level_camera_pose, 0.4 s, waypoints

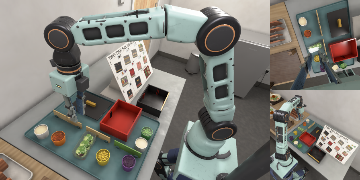R -148 442 373, 1 100 -1, 41 0 91, 26. Base. Camera 663, 8 64 76, 99 -12 0
R463610343501600499541500591026 B500500500

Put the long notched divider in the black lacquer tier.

R443635369501600499542500591026
